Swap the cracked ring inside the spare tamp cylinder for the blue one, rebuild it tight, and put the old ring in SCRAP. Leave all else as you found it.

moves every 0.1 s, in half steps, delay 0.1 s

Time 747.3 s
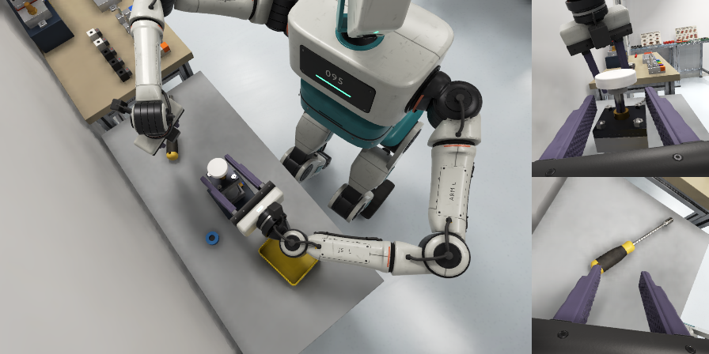C567 R414704371478592534547480586054e424636424 L448697342429500571571500571069e571688285

R518474498491454483500
R518472500492454481500
R520474500494454481500
R520476498493454483500
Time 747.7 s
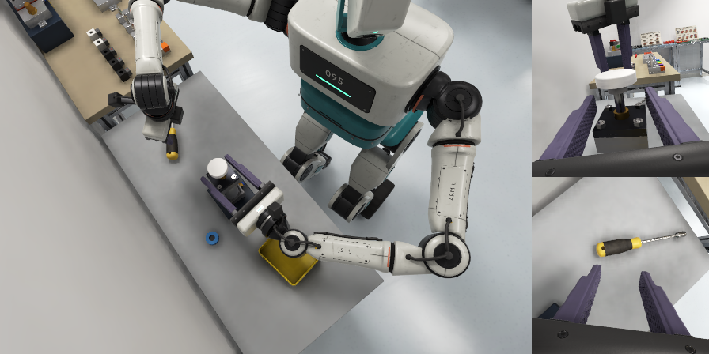C567 R418699370480596522516481597054e423636431 L448697342429500571571500571069e571688285

R520476498493454483504e497502530
R522476498492454481500e497502530
R522476498492452481508e498506526
R522478500493452483500
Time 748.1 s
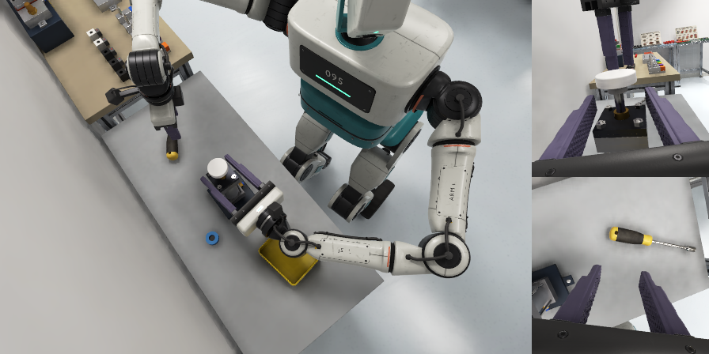C567 R423693370489599509474489596054e422637439 L448697342429500571571500571069e571688285

R524480500493454483512
R522482500493460485500
R516486499495470490500
R508492499497484494500
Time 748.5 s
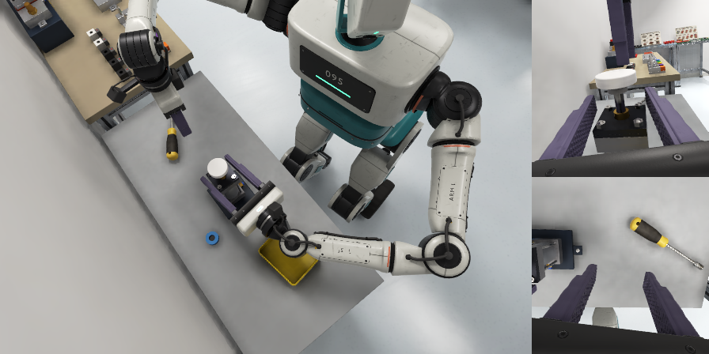C567 R428689370497600502446497584066e422639442 L448697342429500571571500571069e571688285

hold
hold
L495500493
L489502489
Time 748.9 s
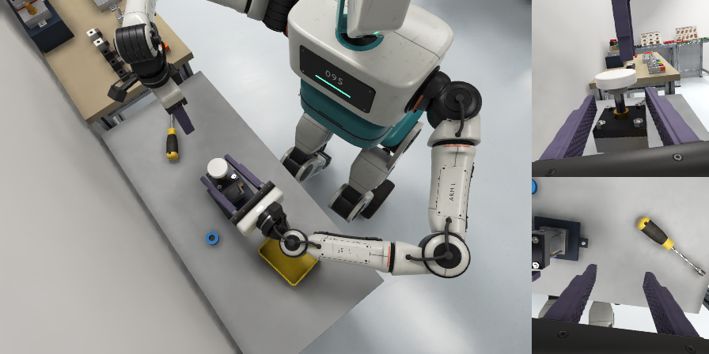C567 R429688370500600500440500580066e421640442 L448697342429500571571500571069e570688285

L477502506
L466502523
L455500532
L455500532e457498512
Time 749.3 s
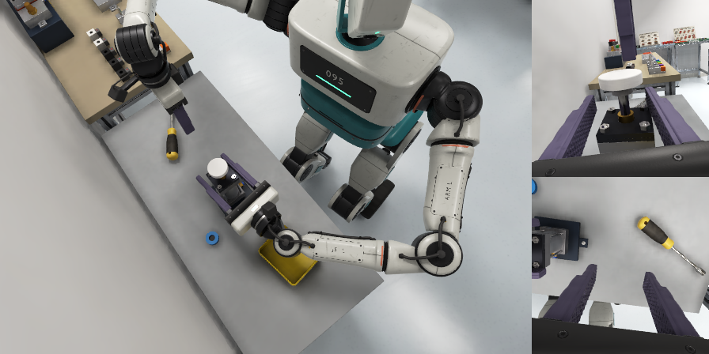C567 R429688370500600500440500580066e421640442 L445697344430500572572500570070e566688286

L455500532
L459502530
L482502526
L508502521
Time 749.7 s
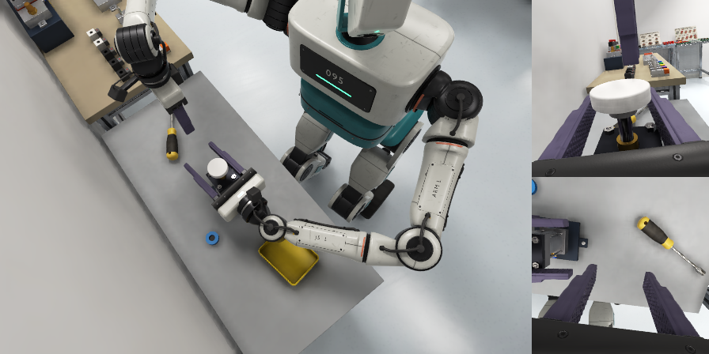C567 R429688370500600500440500580066e421639442 L437697352430500571571500570069e558688288

L530500501
L536500475
L541500468
L541500466
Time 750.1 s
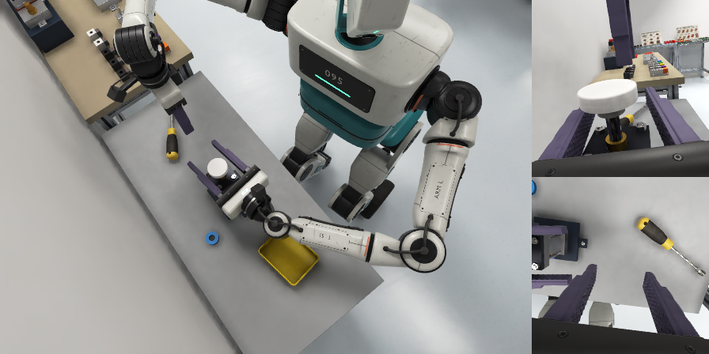C567 R428688370500600500440500580066e421639442 L440697351429500571571500571069e562689287

L541500466
L537500465
L515500469
L488500477e490490499
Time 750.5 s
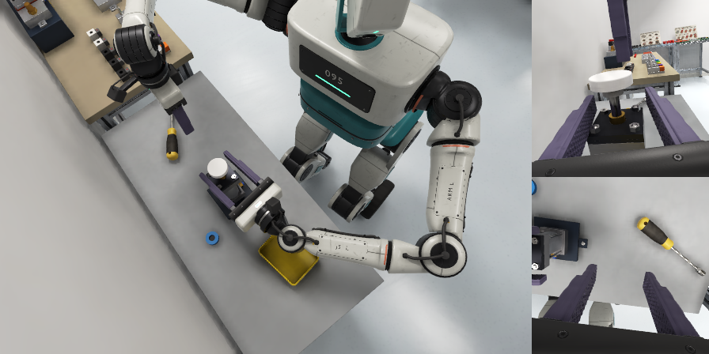C567 R428688370500600500440500580066e421639442 L448697343429500571571501571069e570688285

L470500499
L464498525
L457500532
L455502532
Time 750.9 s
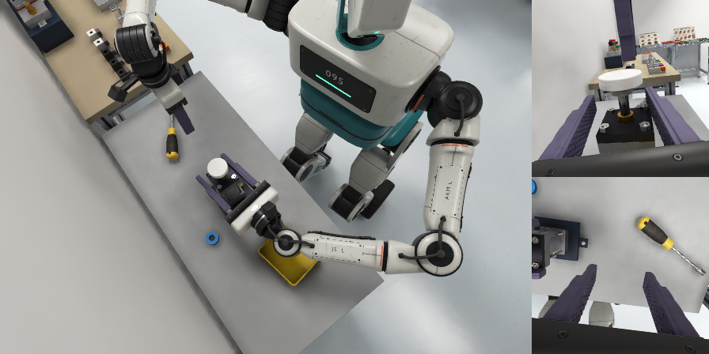C567 R429688370500600500440500580066e421639442 L444697345430500572572500570069e564688286

L457502532
L461502531
L482500526
L508500521
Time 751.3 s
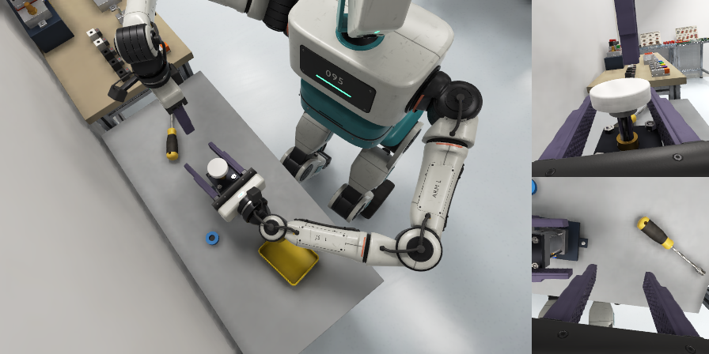C567 R429688370500600500440500580066e421639442 L437697352430500571571500570070e558689288

L528498501
L536498475
L541500466
L541500464
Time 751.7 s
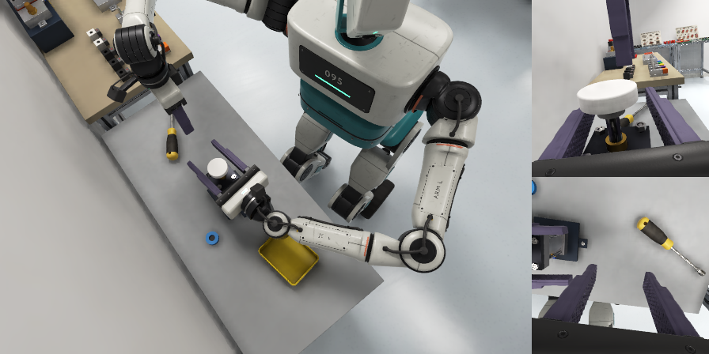C567 R428688370500600500440500580066e421639442 L440697352430500571571500570069e562689287

L543500464e547488486
L539500465
L522500474
L501500484
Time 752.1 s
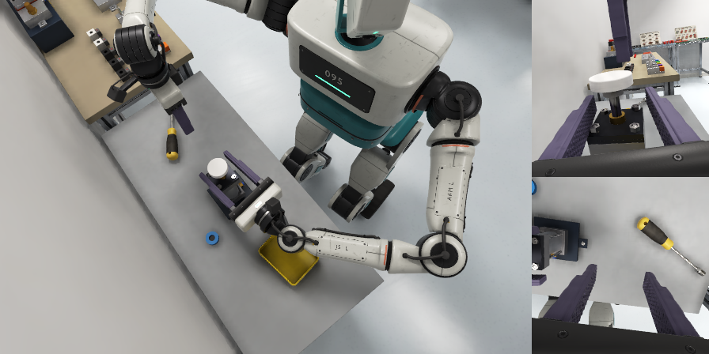C567 R428688370500600500440500580066e421639442 L448697344429500571571500571069e570687285

L495502491
hold
L498500500
hold
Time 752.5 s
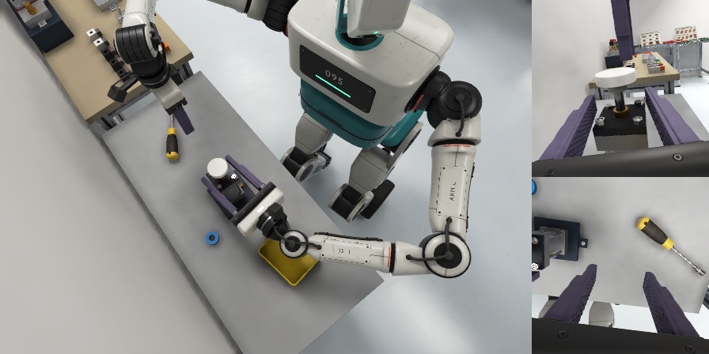C567 R429688370500600500440500580066e421639442 L449697342429500571571500571069e571687285

hold
hold
L495498493
L487496491
L475498508
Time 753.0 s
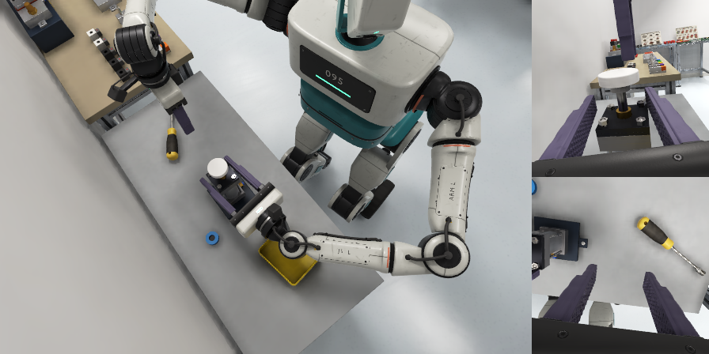C567 R429688370500600500440500580066e421639442 L447697341430500571571500570069e570687285

L464500523
L457502530
L455502532
L455502532
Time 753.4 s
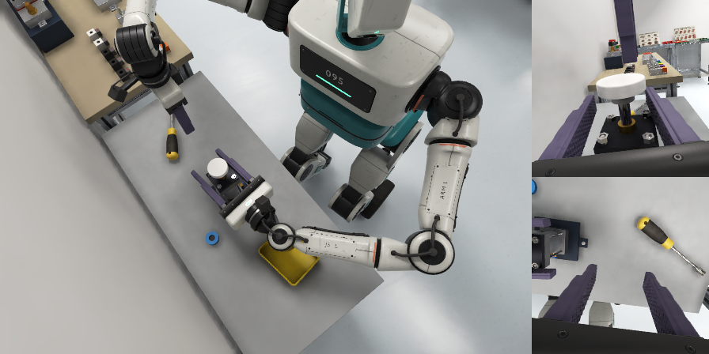C567 R429688370500600500440500580066e421639442 L442697347430500572572500570070e564688286

L459502530
L482502526
L508500519
L528498501
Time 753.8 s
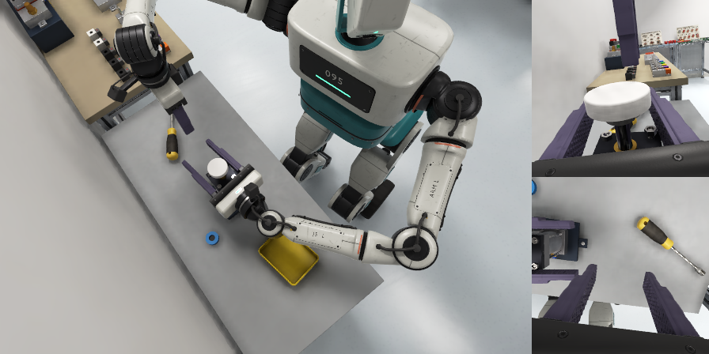C567 R428688370500600500440500580066e421639442 L437697354429500571571500571069e558689288

L536498475
L541500468e539488485
L541502466
L541502466
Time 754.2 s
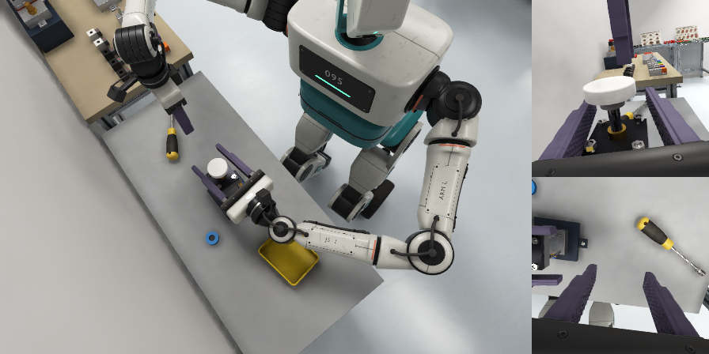C567 R428688370500600500440500580066e421639442 L443697349429500571571500571070e564688286

L537502465
L520500476500500498500
L501500486500502498500
L495500493500514500500
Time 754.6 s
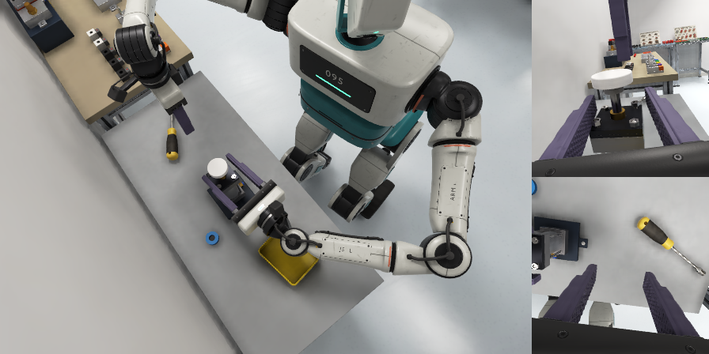C567 R429688370500600500440500580066e421639442 L449697342430500571571500570069e571687285

L500502500500528500500
L504500502500536500500
L504500502500534500500
L496500500500520500500
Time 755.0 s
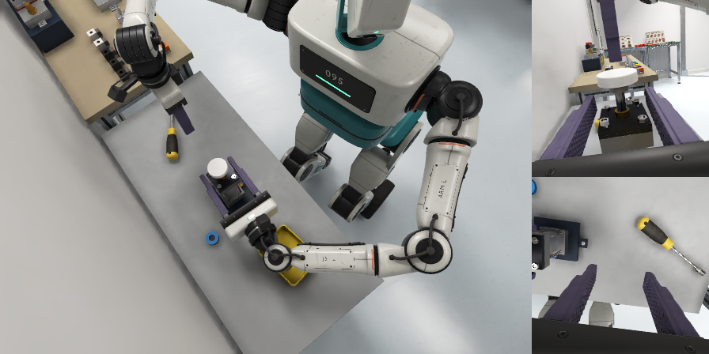C567 R429688370500600500440500580066e421639442 L449697342446500584584500554069e562686286

L488500499500508500500
L481498514
L471500532
L466500541
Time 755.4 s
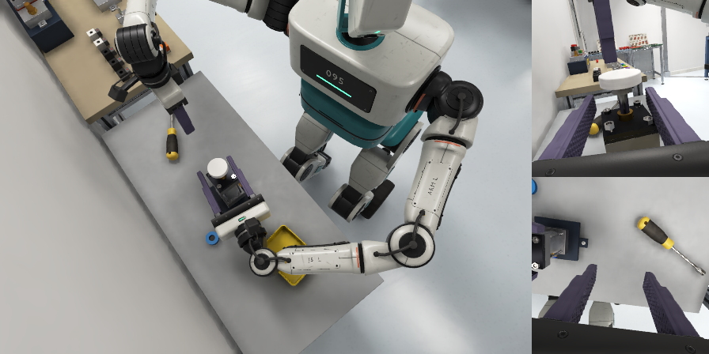C567 R429688370500600500440500580066e421639442 L447697345453500588588500547070e554686289

L464500543e475498512
L464500545e471496513
L468500541
R498502500 L489500531
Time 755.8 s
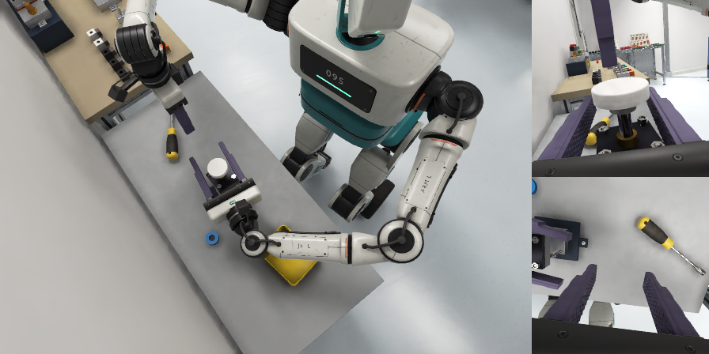C567 R429688370500600500440500580066e421639442 L442697355452500588588500548070e549686291

L513500517
L527500492
L529500468
L530500457
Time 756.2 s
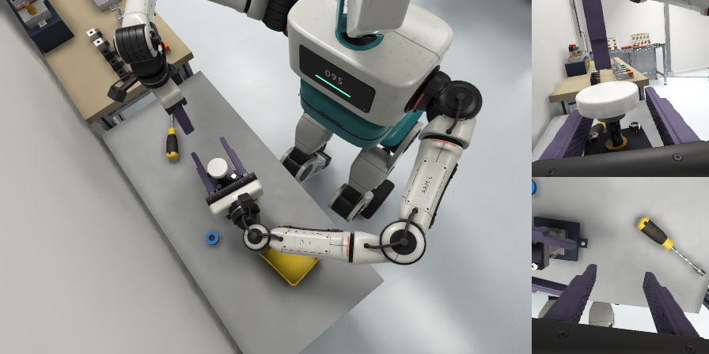C567 R428688370500600500440500580066e421639442 L444697356451500587587500549070e551686291

L530500455
L530500455
L526500456
L513500469
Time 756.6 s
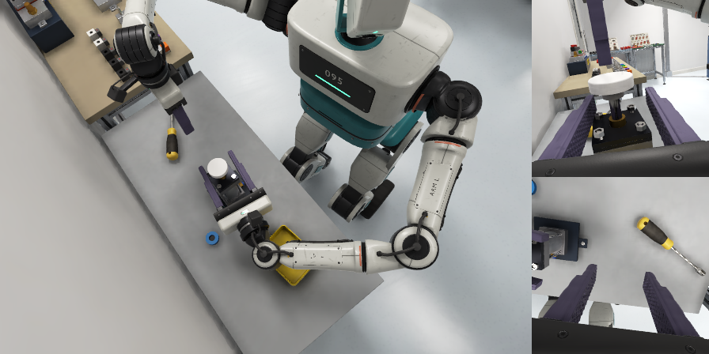C567 R428688370500600500440500580066e421639442 L449697346452500588588500548069e556686288

L497500484
hold
L496500498
hold
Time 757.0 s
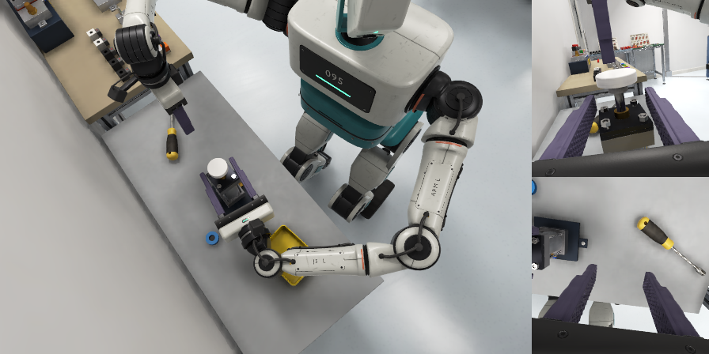C567 R429688370500600500440500580066e421639442 L450697342452500588588500548069e557686288

hold
L492500497
L484500497500498500500e484496505
L479500514e479496506
L471500532e479496508
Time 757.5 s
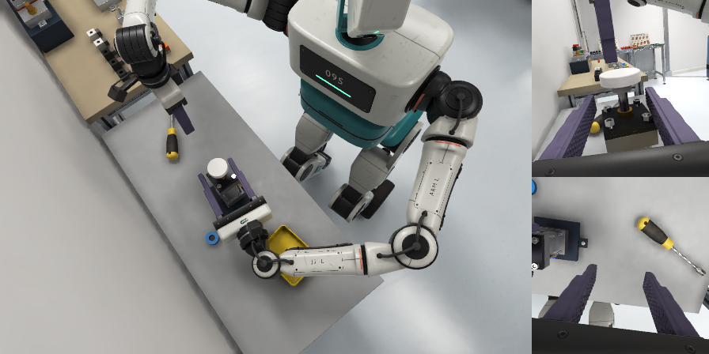C567 R429688370500600500440500580066e421639442 L449697342452500588588500548070e555685289

L466500541
L466500545
L466502543
L470502541
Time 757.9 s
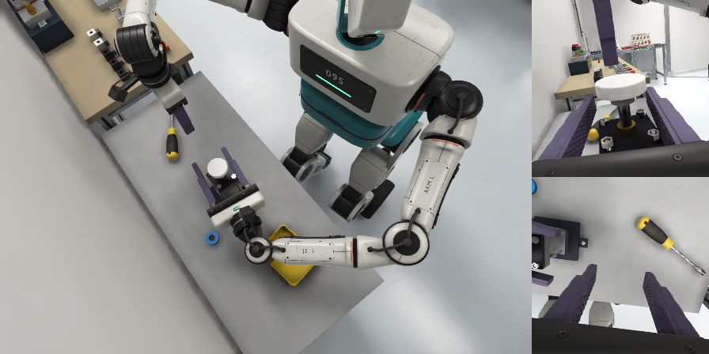C567 R429688370500600500440500580066e421639442 L444697351451500587587500549070e551685290

L491500531
L514498519
L527498492
L529500468
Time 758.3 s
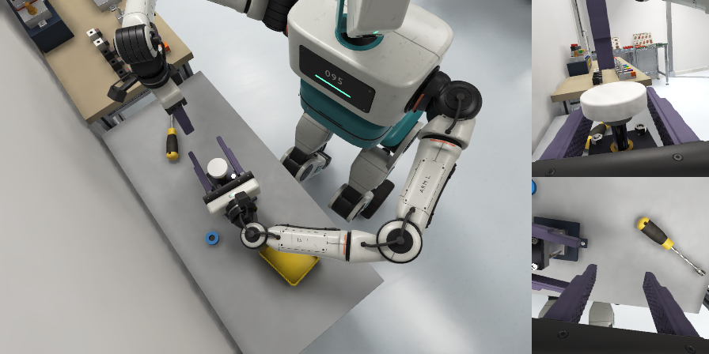C567 R428688370500600500440500580066e421639442 L442697358451500587587500549069e550686291

L530502457
L530502453
L530500453e529490487
L526500454
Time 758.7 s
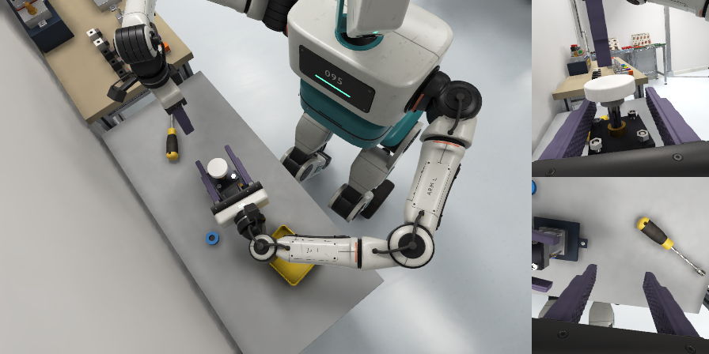C567 R428688370500600500440500580066e421639442 L448697348451500587587500549069e557685288

L507498466
L484498480
L471498509
L471500534
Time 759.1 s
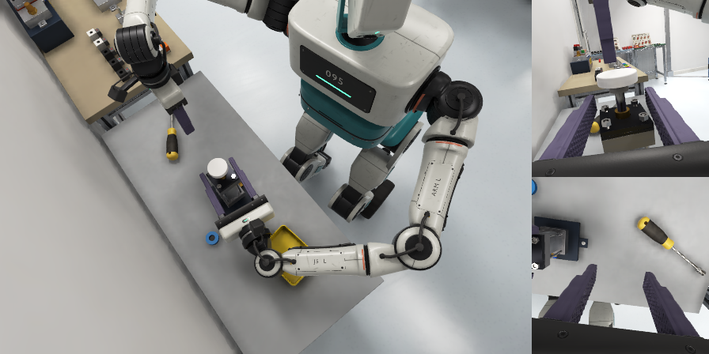C567 R429688370500600500440500580066e421639442 L449697342451500587587500549069e556685288

L466500541
L466502545
L466502545
L470502543
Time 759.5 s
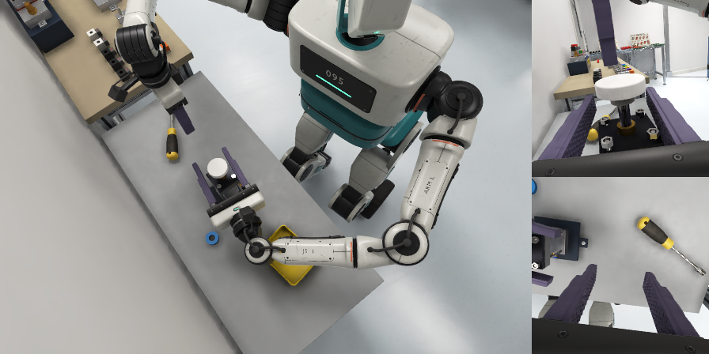C567 R429688370500600500440500580066e421639442 L444697351451500587587500549070e551686291

L489500533
L514498517e511494493
L529498491
L529498468
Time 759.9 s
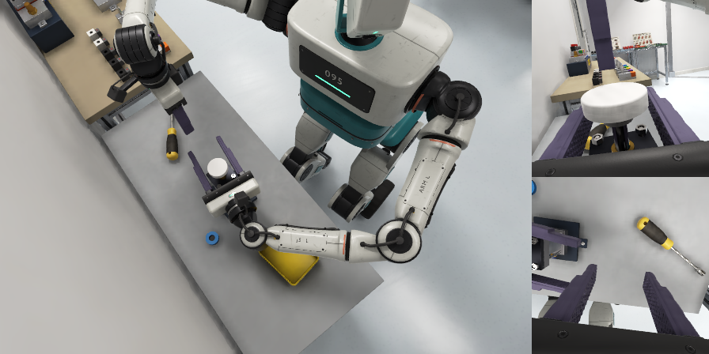C567 R428688370500600500440500580066e421639442 L442697358451500587587500549069e550686291

L530502455
L530502453
L530502455
L528502456
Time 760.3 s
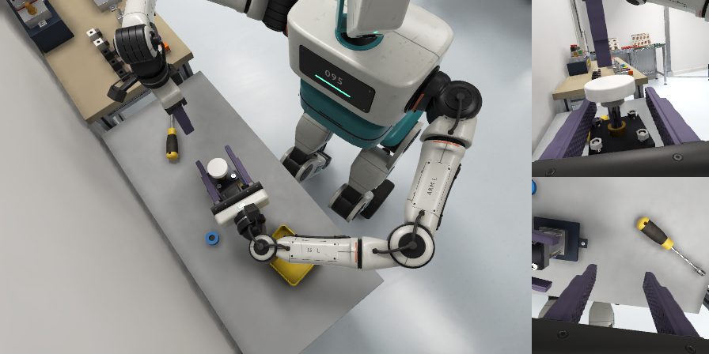C567 R428688370500600500440500580066e421639442 L448697348451500587587500549070e557686288

L513502469
L497502484
L492500495
hold
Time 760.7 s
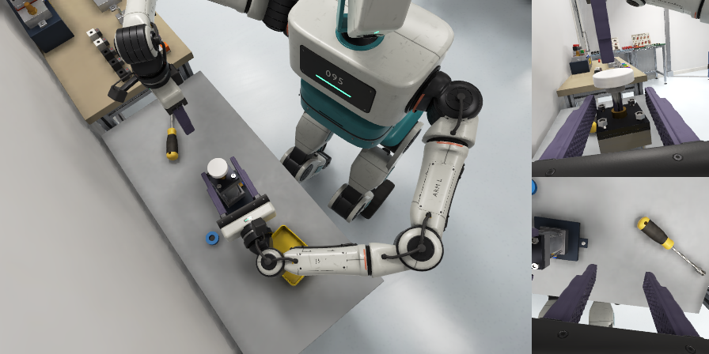C567 R429688370500600500440500580066e421639442 L450697343451500587587500549069e557686288

hold
hold
L492498495
L484496495
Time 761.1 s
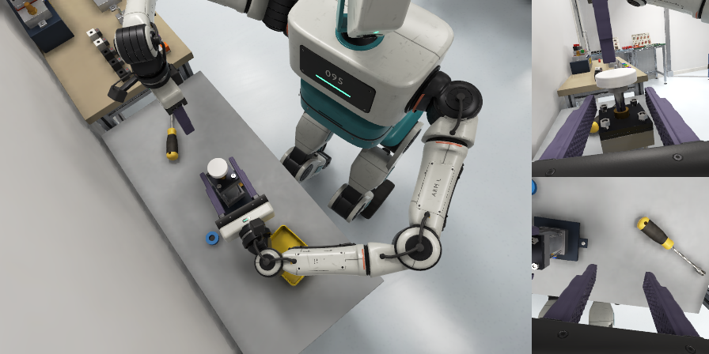C567 R429688370500600500440500580066e421639442 L450697342451500587587500549069e557686288

L479496514500502500500e477492508
L471498534
L466500541
L466502543
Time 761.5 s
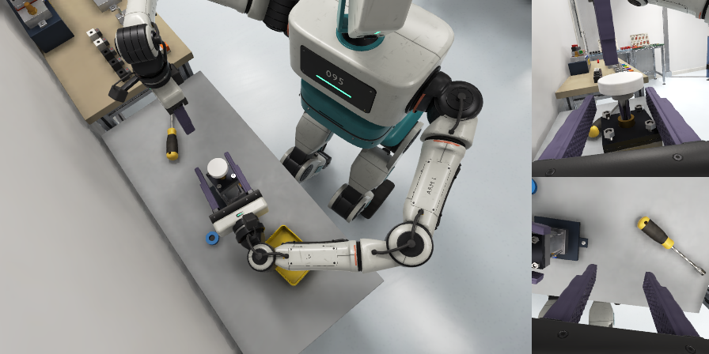C567 R429688370500600500440500580066e421640442 L445697348452500588588500548070e552685290

L466502543
L468502543
L491500533
L514496517
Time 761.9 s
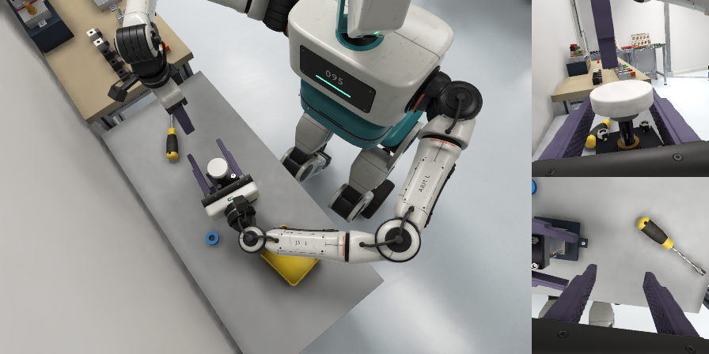C567 R429688370500600500440500580066e421640442 L441697357451500587587500549069e548686292

L529498493
L529500468e527494486
L530502457e529492487
L528502454e527496488
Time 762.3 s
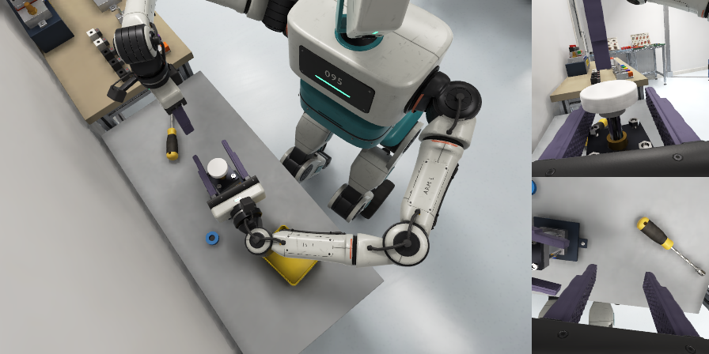C567 R428688370500600500440500580066e421640442 L445697353452500588588500548069e552686290

L522502452e521498492
L516502453e512500495
L507500468e508496497
L497502488500496500500
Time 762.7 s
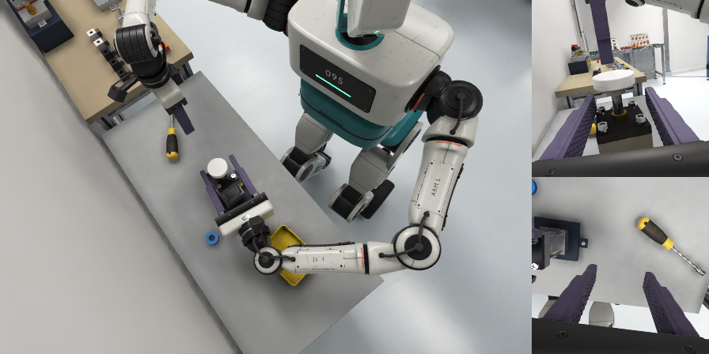C567 R429688370500600500440500580066e421639442 L450697343452500588588500548069e557685288

L494500497500484500500
L494500497500472500500
L494500495500464500500
L494500495500466500500
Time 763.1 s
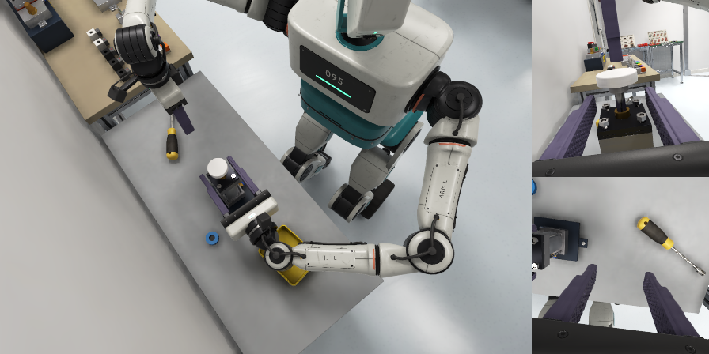C567 R429688370500600500440500580066e421639442 L449697342439500579579500561069e563686286

L493498491500478500500
L487496491
L477498506
L466500521
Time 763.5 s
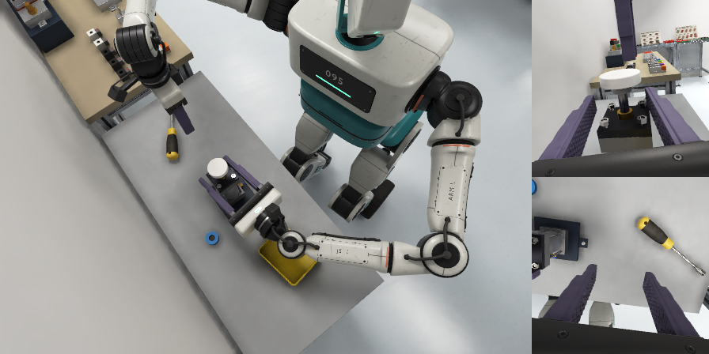C567 R429688370500600500440500580066e421639442 L446697342430500571571500570069e568687285

L461502529
L463502527
L486500527
L510498521e510498497
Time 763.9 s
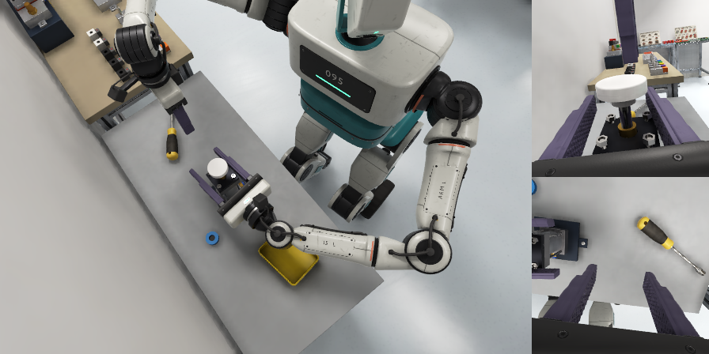C567 R429688370500600500440500580066e421639442 L441697348429500571571500571069e562688287

L528498503e525494492
L532500479e533496491
L537502471e537498491
L535504469e539496491
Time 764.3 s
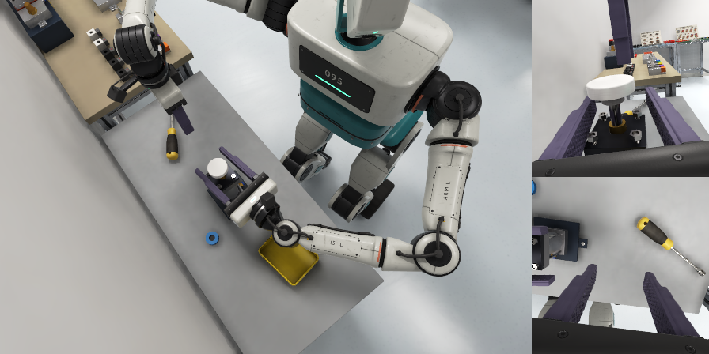C567 R428688370500600500440500580066e421639442 L446697346429500571571500571069e566687286

L518502476
L499500486
L493500491
hold
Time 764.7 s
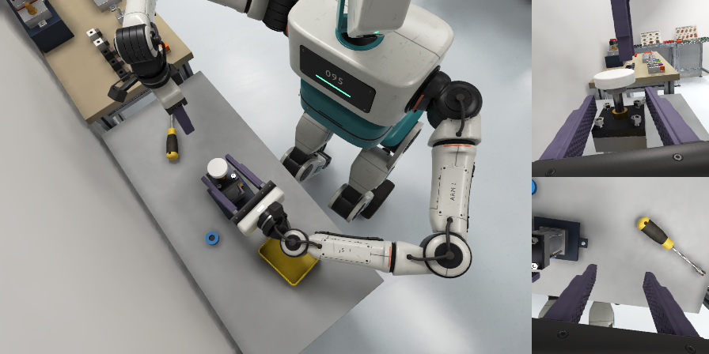C567 R429688370500600500440500580066e421639442 L449697342429500571571500571069e571687285

hold
hold
L495502508500510500510
L493504513500520500516
L493516513500520500500
